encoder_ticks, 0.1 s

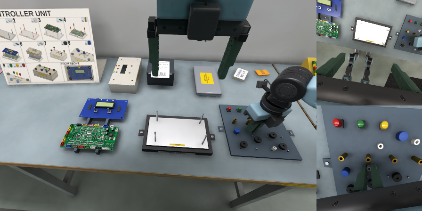R joints 111 54 -96 101 83 -79 32, 508 -303 822, 0 0 -100, 27 -96 0, 10. L joints 144 7 -87 87 -64 97 -97, 431 -33 1118, 0 0 -100, 0 -100 0, 110. Torso joints 392. Base. Head 4 50. Camera 196 5 1291, 64 5 -77, 7 -100 0
3309,2665,951,3197,2998,1151,2408,10,3691,2129,1062,3041,1320,3155,941,110,392,0,0,2048,2094,2616

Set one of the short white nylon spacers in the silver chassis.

3309,2665,951,3197,2998,1151,2408,0,3695,2133,1063,3041,1323,3158,951,110,392,0,0,2048,2094,2616
